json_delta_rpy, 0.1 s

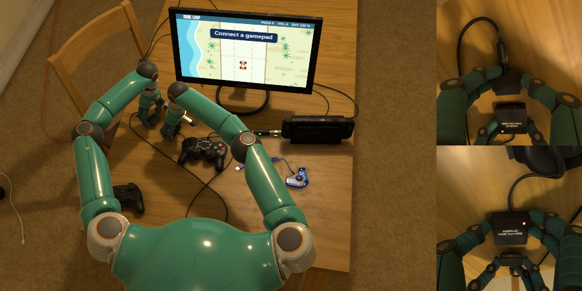R 619 170 769, 9 21 -97, -91 41 0, 47, tips 0 -31 145, 12 33 146, -12 33 146. L 665 257 776, -2 11 -99, 82 -56 -8, 30, tips 0 23 145, 12 -18 145, -12 -30 147. Base. Camera -332 -149 2097, 55 10 -83, 8 -99 -6

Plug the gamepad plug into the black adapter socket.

{"right": {"grip": 0.26}, "left": {"position": {"x": -2.8, "y": -3.9, "z": -2.0}, "rotation": {"roll": -0.4, "pitch": -0.6, "yaw": 0.1}, "grip": 0.12}}
